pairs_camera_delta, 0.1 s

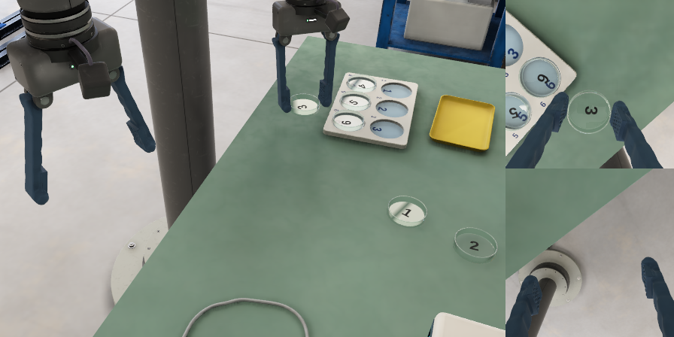R -186 -5 624, 0 77 63, -75 42 -51, 124. L 88 -118 903, 3 85 52, -97 15 -18, 54. Camera 535, 0 -77 -64

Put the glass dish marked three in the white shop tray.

R: position x=+0 y=+0 z=+0 | L: position x=+61 y=+0 z=-16 rotation rx=+0.0 ry=-3.9 rz=-3.2 grip=-4
